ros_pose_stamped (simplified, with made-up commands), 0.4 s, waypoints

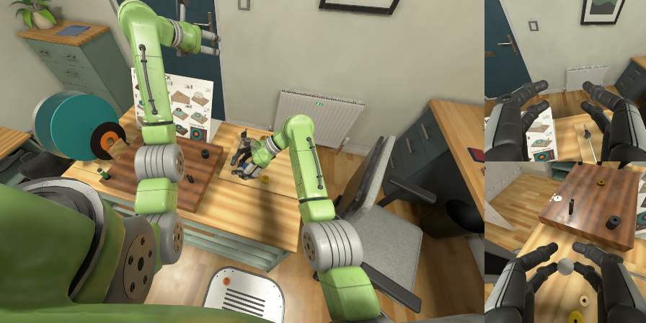R 458 130 154, -26 65 -71, 93 38 1, 21, tips 18 -18 147, 18 19 147, -18 20 147, -18 -19 147. L 722 301 449, 87 -20 -45, -22 -97 0, 52, tips 18 34 146, 18 -34 147, -18 -35 147, -18 35 147. Base. Head 15 54. Camera 104 20 712, 57 15 -81, 26 -97 0
right_pose: {position: {x: 0.4576, y: 0.1301, z: 0.1544}, orientation: {x: -0.515, y: -0.769, z: -0.215, w: 0.313}}
right_gripper: {position: 0.0210}
right_thumb: {thumb_x: 0.0184, thumb_y: -0.0181, thumb_z: 0.1465}
right_index: {index_x: 0.0184, index_y: 0.0188, index_z: 0.1466}
right_middle: {middle_x: -0.0184, middle_y: 0.0197, middle_z: 0.1468}
right_ring: {ring_x: -0.0184, ring_y: -0.0194, ring_z: 0.1468}
left_pose: {position: {x: 0.7219, y: 0.3014, z: 0.4489}, orientation: {x: 0.846, y: -0.094, z: 0.521, w: 0.061}}
left_gripper: {position: 0.0525}
left_thumb: {thumb_x: 0.0184, thumb_y: 0.0340, thumb_z: 0.1463}
left_index: {index_x: 0.0184, index_y: -0.0345, index_z: 0.1466}
left_middle: {middle_x: -0.0184, middle_y: -0.0346, middle_z: 0.1467}
left_ring: {ring_x: -0.0184, ring_y: 0.0346, ring_z: 0.1469}
base: {forward: 0.0000, left: 0.0000, turn_left: 0.000}
head: {pan: 0.260, tilt: 0.942}

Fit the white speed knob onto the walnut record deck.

right_pose: {position: {x: 0.4087, y: 0.1545, z: 0.1703}, orientation: {x: -0.461, y: -0.801, z: -0.189, w: 0.332}}
right_gripper: {position: 0.0220}
right_thumb: {thumb_x: 0.0184, thumb_y: -0.0187, thumb_z: 0.1463}
right_index: {index_x: 0.0184, index_y: 0.0188, index_z: 0.1467}
right_middle: {middle_x: -0.0184, middle_y: 0.0151, middle_z: 0.1454}
right_ring: {ring_x: -0.0184, ring_y: -0.0140, ring_z: 0.1452}
left_pose: {position: {x: 0.7221, y: 0.3013, z: 0.4484}, orientation: {x: 0.846, y: -0.094, z: 0.521, w: 0.061}}
left_gripper: {position: 0.0533}
left_thumb: {thumb_x: 0.0184, thumb_y: 0.0356, thumb_z: 0.1469}
left_index: {index_x: 0.0184, index_y: -0.0342, index_z: 0.1466}
left_middle: {middle_x: -0.0184, middle_y: -0.0352, middle_z: 0.1467}
left_ring: {ring_x: -0.0184, ring_y: 0.0348, ring_z: 0.1468}
